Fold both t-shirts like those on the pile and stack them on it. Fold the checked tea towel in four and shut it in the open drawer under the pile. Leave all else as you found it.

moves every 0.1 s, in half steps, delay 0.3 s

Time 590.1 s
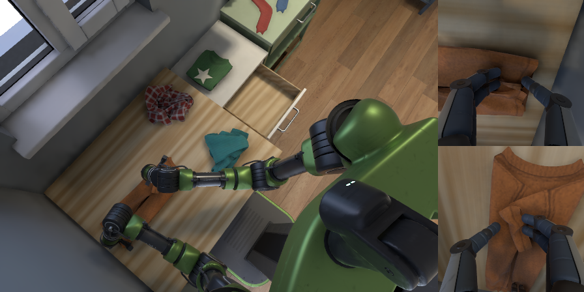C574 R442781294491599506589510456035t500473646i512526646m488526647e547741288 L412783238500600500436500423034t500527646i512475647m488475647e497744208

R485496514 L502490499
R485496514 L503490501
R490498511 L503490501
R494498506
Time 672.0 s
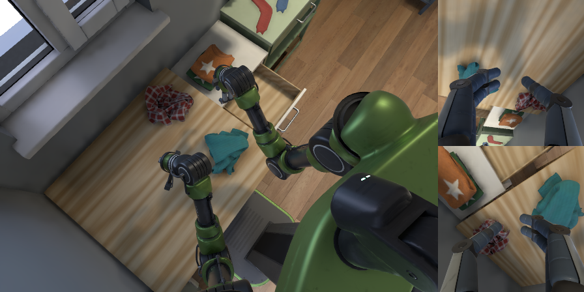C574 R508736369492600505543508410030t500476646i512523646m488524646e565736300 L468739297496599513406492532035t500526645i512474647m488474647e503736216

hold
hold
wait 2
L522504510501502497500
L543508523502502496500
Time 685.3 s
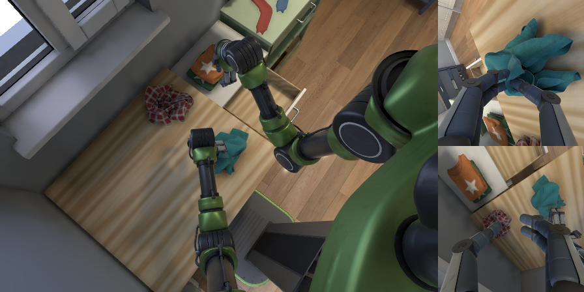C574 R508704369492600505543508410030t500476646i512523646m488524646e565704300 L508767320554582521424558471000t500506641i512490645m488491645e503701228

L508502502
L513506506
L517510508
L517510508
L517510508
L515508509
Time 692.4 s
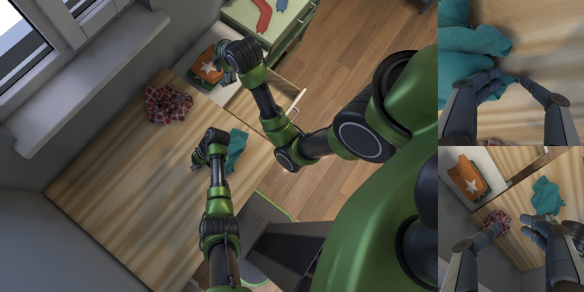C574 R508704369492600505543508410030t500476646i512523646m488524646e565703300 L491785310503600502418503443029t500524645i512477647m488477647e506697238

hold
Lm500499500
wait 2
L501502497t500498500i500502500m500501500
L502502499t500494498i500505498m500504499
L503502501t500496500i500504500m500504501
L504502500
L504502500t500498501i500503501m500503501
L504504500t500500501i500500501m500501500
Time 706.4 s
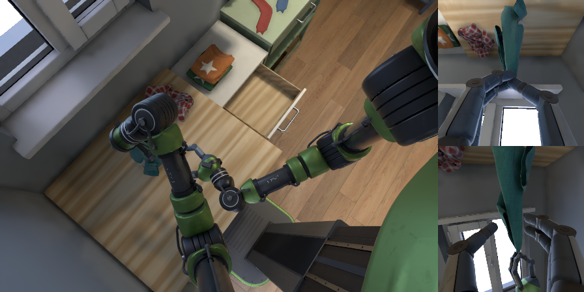C574 R470721300408521534465500406045t500468646i512530647m488530647e589678296 L439682307469589532428499430000t500502640i512498643m488491645e496674231

hold
hold
hold
R502490499 L502480499504500502500
R503482501 L500460500509500504500
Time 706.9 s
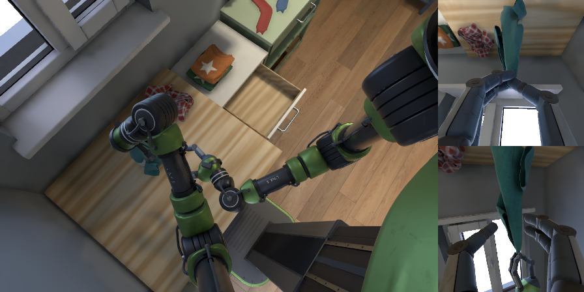C574 R470721300408521534465500406045t500468646i512530647m488530647e589678296 L439682307469589532428500430000t500502640i512498643m488491645e496674231

R503474501 L497440499514500508500
R503472501 L496430500516500511500
R503468501 L496422500517498513500
R503468501 L496418500516500511500
R503466501 L496418500518500510500
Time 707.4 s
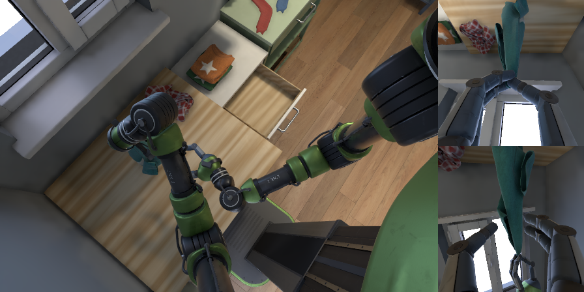C574 R470719300408521534465500406045t500468646i512530647m488530647e590678296 L439676307467587536428501430000t500502640i512498643m488491645e496674232

R503466501501500502500 L496418500519500512500
R503466501 L496420500519500512500
R503468498 L496422500515500509500
R503470498 L496430500511500507500
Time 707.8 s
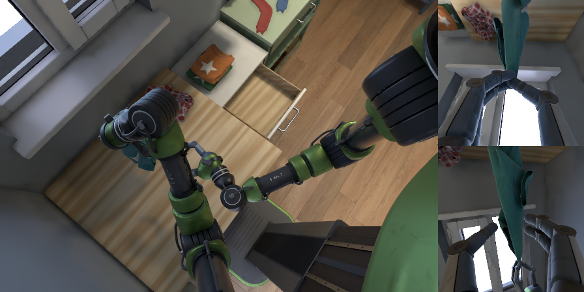C574 R471714300408521534465500406045t500468646i512530647m488530647e592678297 L438662308461581544428503431000t500502640i512498643m488491645e495673234

R503476498 L496440500509500506500
R502484499 L497462499
L499482498504500502500
hold
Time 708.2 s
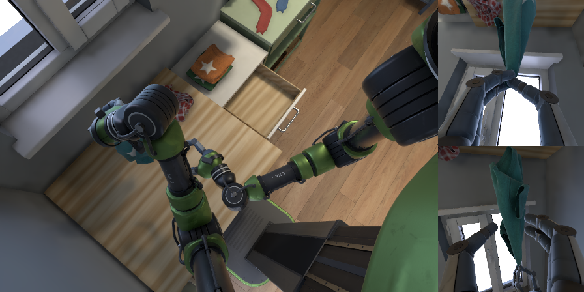C574 R471708300408520534465500406045t500468646i512530647m488530647e593677298 L437649309457574552428506431000t500502640i512498643m488491645e493671239

L502498496
hold
L503498498
hold
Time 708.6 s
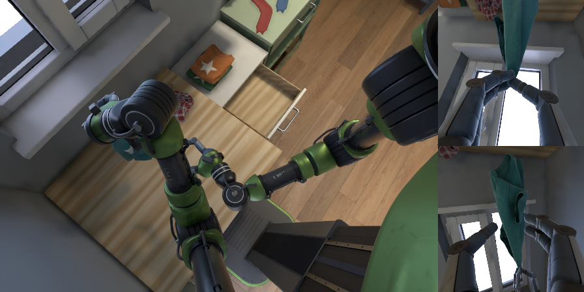C574 R471706301408520534465500406045t500468646i512530647m488530647e594677298 L436644309456572554428507431000t500502640i512498643m488491645e492670241

hold
hold
L503498498
hold
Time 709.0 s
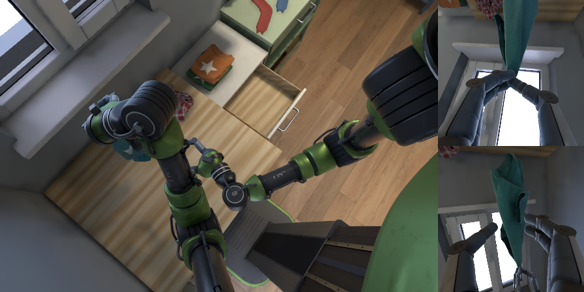C574 R471706301408520534465500406045t500468646i512530647m488530647e594677298 L436644309455572554428507431000t500502640i512498643m488491645e492670241

hold
L502498499
hold
hold
hold
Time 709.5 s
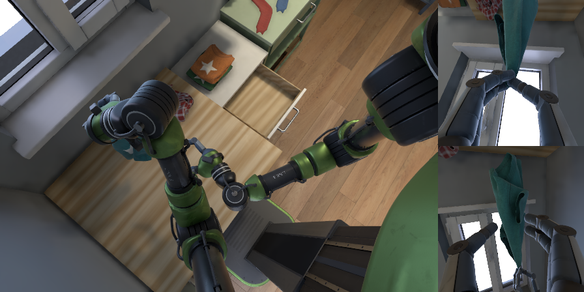C574 R471706301408520534465500406045t500468646i512530647m488530647e594677298 L436644309455572554428507431000t500502640i512498643m488491645e493670241

hold
R494504499500498500500
R487508499500494500500
R478512499501492502500
R476514499501490502500
R473516498501490502500
R472516496501490502500
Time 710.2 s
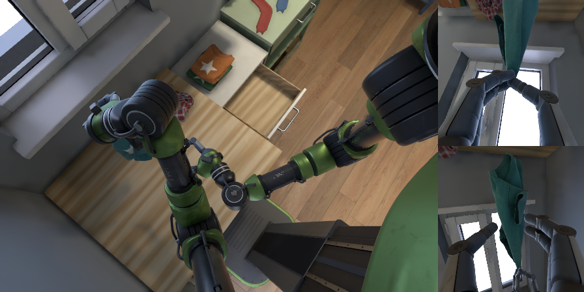C574 R470707301408520533466500406045t500468646i512530647m488530647e593677298 L436644309455572554428507431000t500502640i512498643m488491645e492670241

R472516496501490502500
R473516498499490503500
R476516499499490503500
R480514498501492502500
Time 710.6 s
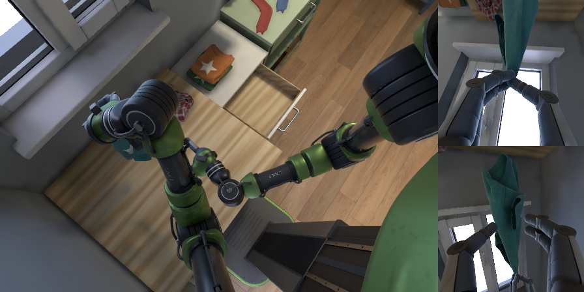C574 R465710301406519528472500404045t500468646i512530647m488530647e592678296 L436644309455572554428507431000t500502640i512498643m488491645e492670241

hold
R494502499
R499500498500498500500
hold
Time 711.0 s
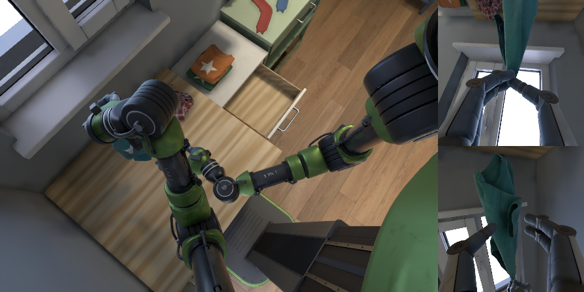C574 R460713300404518522478500403045t500468646i512530647m488530647e589678294 L436644309455572554428507431000t500502640i512498643m488491645e493670241

hold
R494498499500496500500
R487498501500494500500
R478498502500490500500
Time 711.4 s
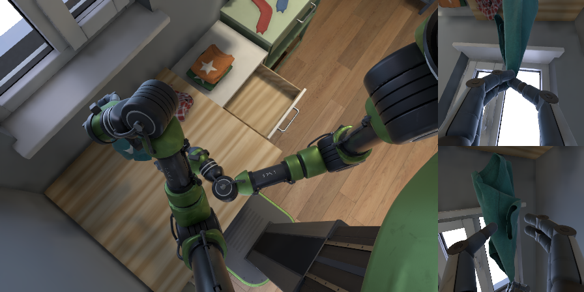C574 R459713300404517521479500402045t500468646i512530647m488530647e589678294 L436644309455572554428507431000t500502640i512498643m488491645e493670241

R473500503500488500500
R469502500500484500500
R468502501500484500500
R465502501500486500500
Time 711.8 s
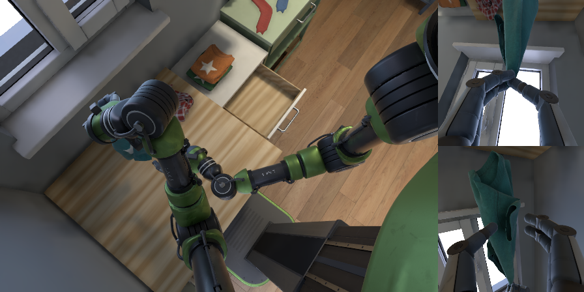C574 R457713301403518518482500402045t500468646i512530647m488530647e589678293 L436644309455572554428507431000t500502640i512498643m488491645e493670241

R464502499500488500500
R463504497500488500500
R465504496500490500500
R466504498500492500500
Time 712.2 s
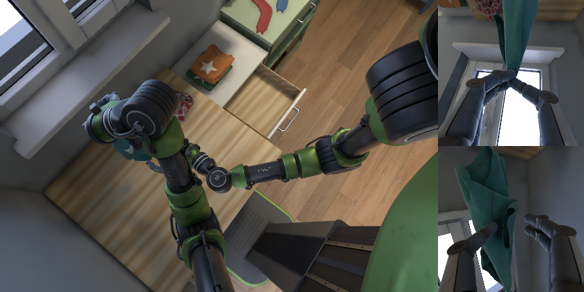C574 R451714301402518509491500400045t500468646i512530647m488530647e586679292 L436644309455572554428507431000t500502640i512498643m488491645e493670241

R472504496500492500500
R482504497
hold
hold
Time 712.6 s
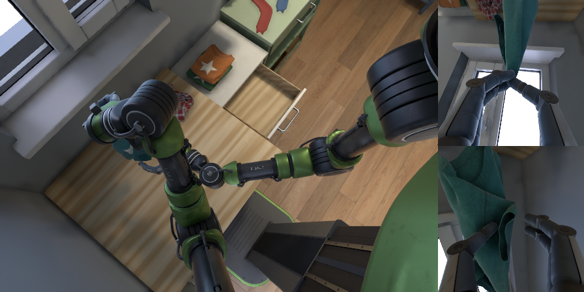C574 R445714301402517503497500400045t500468646i512530647m488530647e581679290 L436644309455572554428507431000t500502640i512498643m488491645e493670241

hold
hold
hold
hold
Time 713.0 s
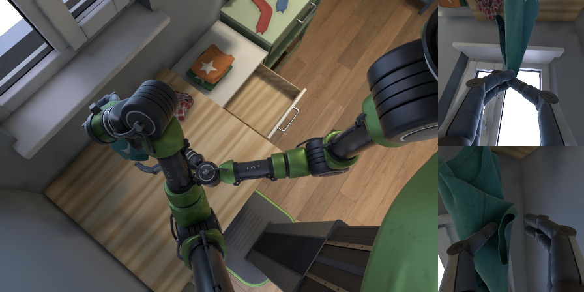C574 R442715301402518500500500400045t500468646i512530647m488530647e579679290 L436644309456572554428507431000t500502640i512498643m488491645e493670241

hold
hold
hold
Rt500504500i500497500m500497500
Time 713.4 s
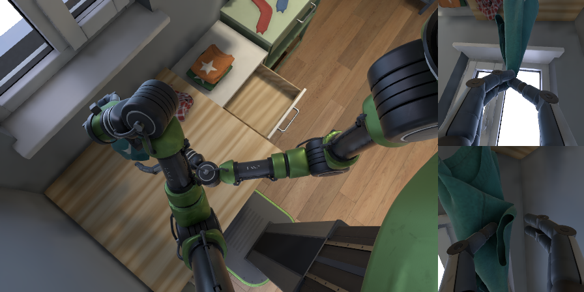C574 R442715301402518500500500400045t500468646i512530647m488530647e579679290 L436644309455572554428507431000t500502640i512498643m488491645e493670241

Rt500505500i500495500m500495500
Rt500505500
Rt500505500i500495500m500495500
Rt500505500i500495500m500495500
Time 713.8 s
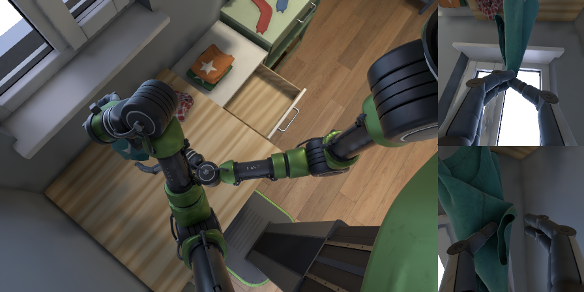C574 R442715301402518500500500400045t500468646i512530647m488530647e579679290 L436644309456572554428507431000t500502640i512498643m488491645e493670241

Rt500505500i500495500m500495500
Rt500505500i500495500m500495500
Rt500505500i500495500m500495500
Rt500505500i500495500m500495500
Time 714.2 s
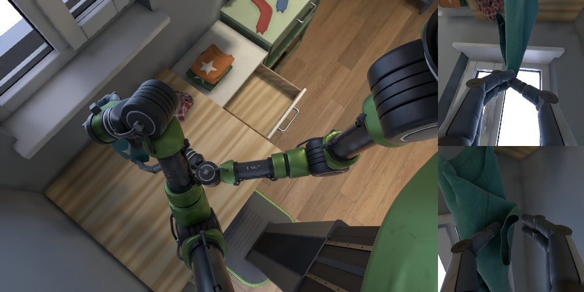C574 R442715301402518500500500400032t500475646i512524646m488524647e579679290 L436644309456572554428507431000t500502640i512498643m488491645e493670241

Rt500505500i500495500m500495500
Rt500505500i500495500m500495500
Rt500505500i500495500m500495500
Rt500505500i500495500m500495500
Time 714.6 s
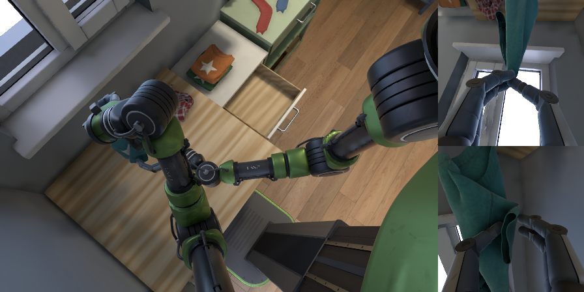C574 R442715301402518500500500400020t500481646i512519646m488519647e579679290 L436644309455572554428507431000t500502640i512498643m488491645e493670241

Rt500505500i500495500m500495500
Rt500505500i500495500m500495500
Rt500505500i500495500m500495500
Rt500505500i500495500m500495500
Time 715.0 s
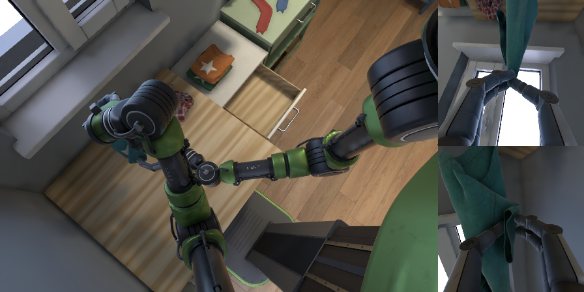C574 R442715301402518500500500400009t500487646i512513647m488513647e579679290 L436644309455572554428507431000t500502640i512498643m488491645e493670241

Rt500506500i500495500m500495500
Rt500506500i500495500m500494500
Rt500506499i500494499m500494499
Rt500502499i500493499m500492499
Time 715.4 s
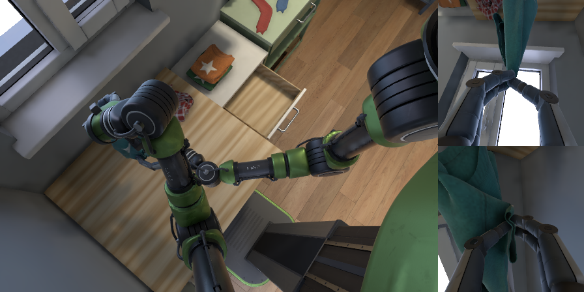C574 R442715301402518500500500400000t500492646i512508647m488508647e579679290 L436644309455572554428507431000t500502640i512498643m488491645e493670241

Rt500513494i500490496m500490496
Rt500522487i500483491m500483491
Rt500531481i500477487m500477487
Rm500477487
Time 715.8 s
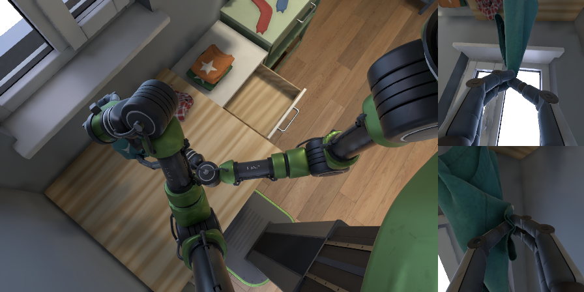C574 R442715301402518500500500400000t500493647i512507648m488507648e579679290 L436644309456572554428507431000t500502640i512498643m488491645e493670241

hold
hold
hold
hold
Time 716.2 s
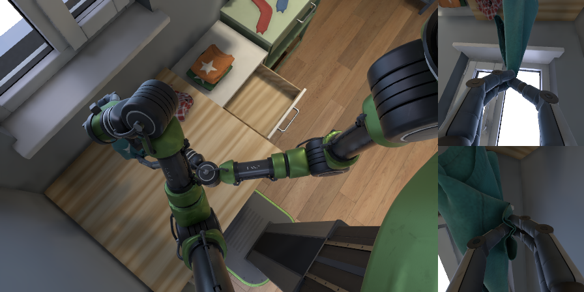C574 R442715301402518500500500400000t500494646i512505647m488506648e579679290 L436644309456572554428507431000t500502640i512498643m488491645e493670241

hold
hold
hold
hold
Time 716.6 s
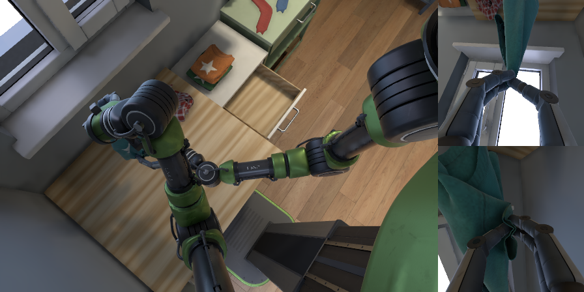C574 R442715301402518500500500400000t500494646i512505647m488506648e579679290 L436644309456572554428507431000t500502640i512498643m488491645e493670241

hold
hold
hold
hold
hold
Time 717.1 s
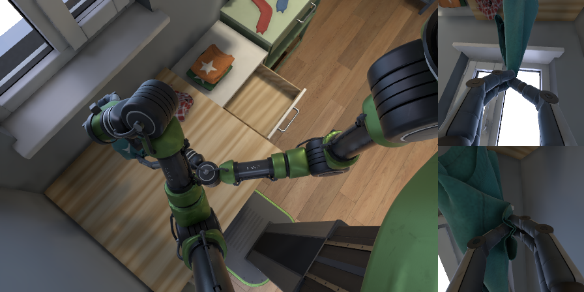C574 R442715301402518500500500400000t500494646i512505647m488506648e579679290 L436644309455572554428507431000t500502640i512498643m488491645e493670241

R500494504502498496500 L494498490500498500500
R501490509505496492500 L487498482499498498500
R501488516507494489500 L481498477496498498500
R501486516508494486500 L480498475496498498500
R500484519509494485500 L476498473496496498500
R500482519509494485500 L476500473496496498500
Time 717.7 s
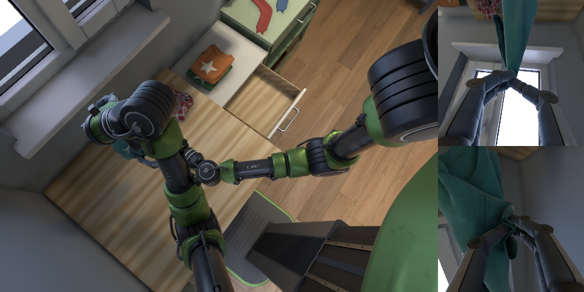C574 R442715301402519500500500400000t500494646i512505647m488506648e580679290 L436644309455572554428507431000t500502640i512498643m488491645e492670241

R501482521511492484500 L474498469496496498500
R500480519510492482500 L474498469498498497500
R498478520510492482500 L473498468497498495500
R498476520510492482500i500479488 L473498468495496496500
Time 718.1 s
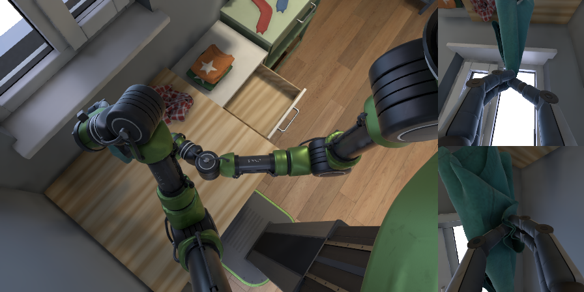C574 R442712305404528497505506400000t500494646i512505647m488506648e581679290 L431644304456574551430506429000t500502640i512498643m488491645e490670240

R497476521512490481500 L471498469495496496500
R496476519512490481500 L471498469495496496500
R496474519513490480500 L470498467495496496500
R496474519512490478500 L469498465495496496500
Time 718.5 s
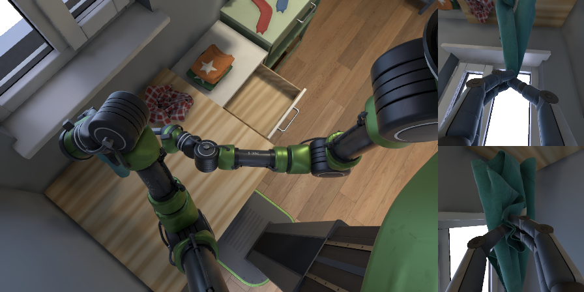C574 R442709309408539494511510401000t500494646i512504647m488506648e581679289 L426644299457576549431507428000t500502640i512498643m488491645e487670239

R495472518512490478500 L469500465495496496500
R495470518512490478500 L469502465495496496500
R495470518512490478500 L469506465495496496500
R493468519512490478500 L469508465495496496500
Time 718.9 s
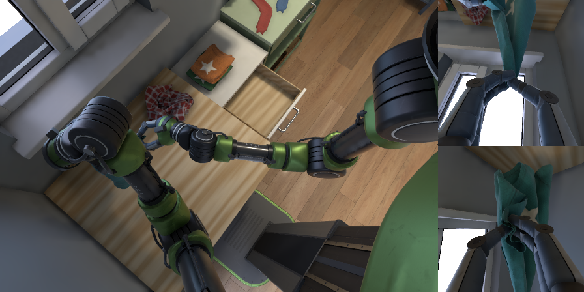C574 R441705312414551492519516403000t500494646i512504647m488506648e578679289 L420644293458579545433506426000t500502640i512498643m488491645e483669239

R493466519512490478500 L468512464495496496500
R492466517512490478500 L468516464495494496500
R492464517512490478500 L468522464495494496500
R491464515512490478500 L471524464495494496500
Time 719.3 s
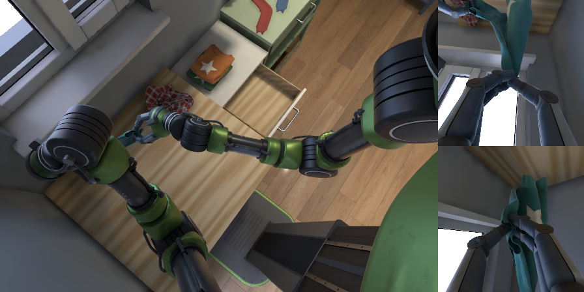C574 R440701315421561491526519405000t500494646i512504647m488506648e573680290 L415645288459581542434506425000t500502640i512498643m488491645e480669237

R492464514512490478500 L471526464494496494500
R491464513512490478500 L471528469494496494500
R489464509512490478500 L472528470495496496500
R488464507512490478500 L473528472495496496500
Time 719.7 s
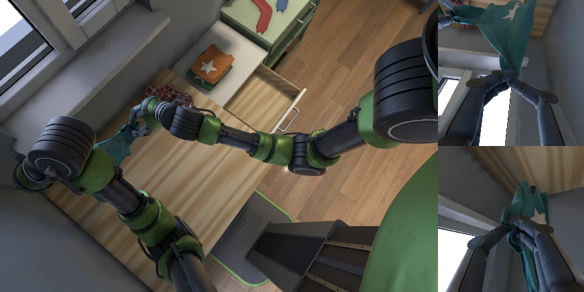C574 R438695319432573491535522409000t500495646i512504647m488506648e565679291 L408649281460583538437505422000t500502640i512498643m488491645e478669234

R490464506512490481500 L475528475495496496500
R490464506512490481500 L476528477495496496500
R489462505510492482500 L480530479495496496500
R489462505510492482500 L480530479495496496500
